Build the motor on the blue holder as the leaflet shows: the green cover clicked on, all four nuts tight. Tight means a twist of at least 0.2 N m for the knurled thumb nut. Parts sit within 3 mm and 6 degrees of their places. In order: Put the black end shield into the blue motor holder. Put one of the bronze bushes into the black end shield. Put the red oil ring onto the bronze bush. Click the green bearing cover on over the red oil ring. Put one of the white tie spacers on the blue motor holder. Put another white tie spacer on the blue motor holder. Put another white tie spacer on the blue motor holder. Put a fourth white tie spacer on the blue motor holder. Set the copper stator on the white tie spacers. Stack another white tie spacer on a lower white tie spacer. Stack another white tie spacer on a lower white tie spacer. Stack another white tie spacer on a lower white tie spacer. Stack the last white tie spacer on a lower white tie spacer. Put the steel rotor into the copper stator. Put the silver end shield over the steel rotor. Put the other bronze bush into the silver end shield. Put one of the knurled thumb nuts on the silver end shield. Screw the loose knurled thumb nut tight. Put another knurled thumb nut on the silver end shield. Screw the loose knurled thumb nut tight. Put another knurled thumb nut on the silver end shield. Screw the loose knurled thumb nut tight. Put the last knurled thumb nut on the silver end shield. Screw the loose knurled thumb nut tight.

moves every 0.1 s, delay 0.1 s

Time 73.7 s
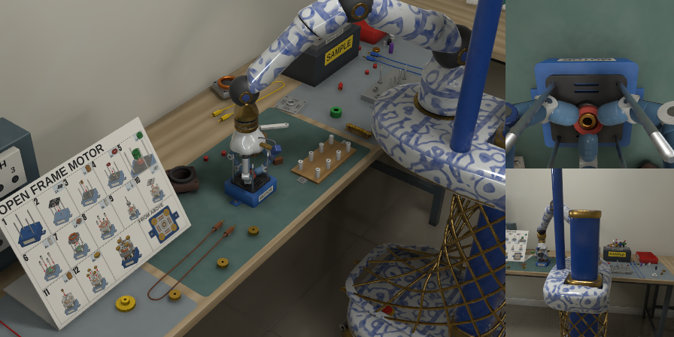C538 R499799626505600495407503463020t500480631i516508631m485507631e557683642

hold
R501503500
R500503499
R500502500
R500501501
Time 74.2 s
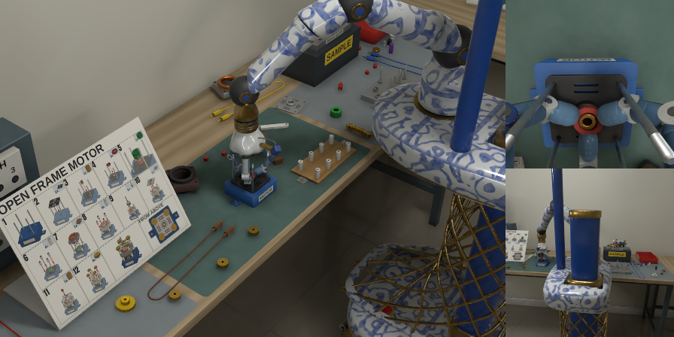C538 R499799626505600495407503463020t500480631i516508631m484507631e557683642

hold
R500500501
R501500502
R501500502
R501499502
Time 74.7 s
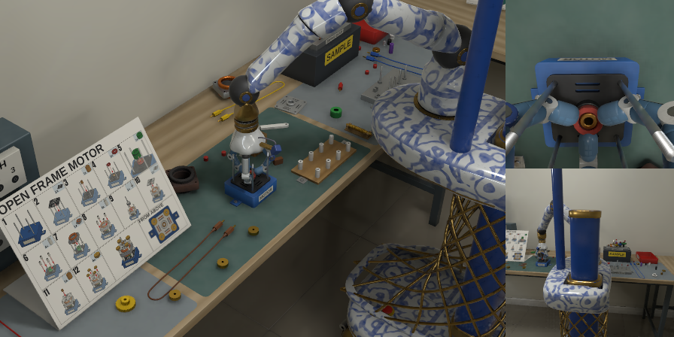C538 R499799626505600495407503463020t500480631i516508631m485507631e557683642

R501499500
R501501499
hold
R500503500
hold
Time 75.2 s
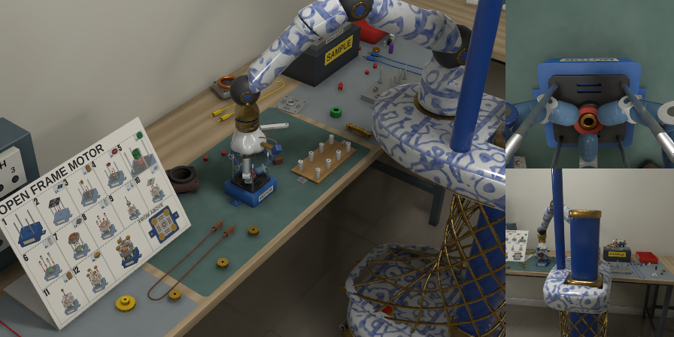C538 R499799627505600495407503463020t500480631i516508631m484507631e557683642

R501502499
R500501499
R500500499
R501501498
R501500498
R500499497
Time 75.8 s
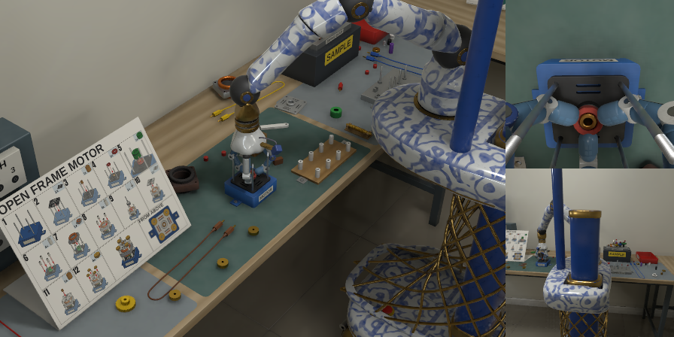C538 R499799626505600495407503463020t500480631i515508631m484507631e557683642

R499500498
R500501499
R501502499
R501503499
hold
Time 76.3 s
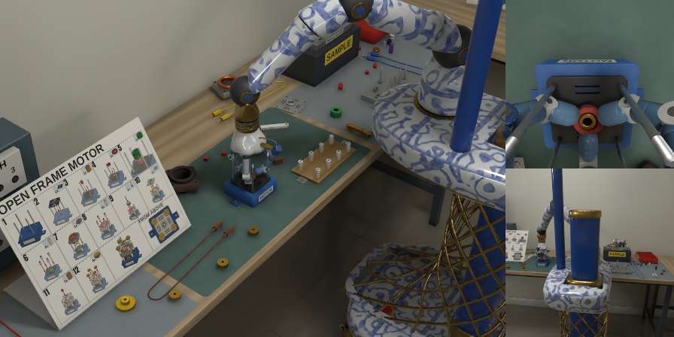C538 R499799626505600495407503463020t500480631i516508631m484507631e557683642

R501504499
hold
R500502499
R500501498
hold
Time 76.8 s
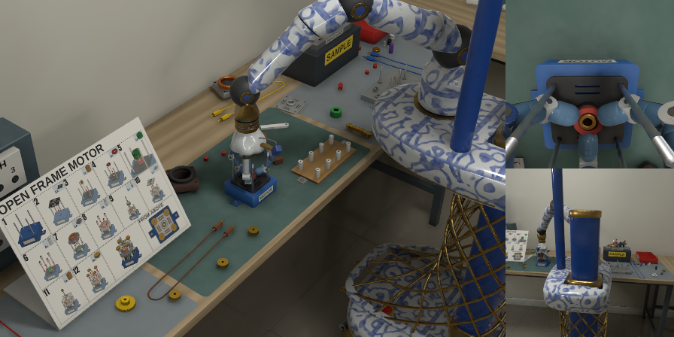C538 R499799626506600495407503463020t500480631i516508631m484507631e557683642

R500502499
hold
R500503500
hold
R500502499
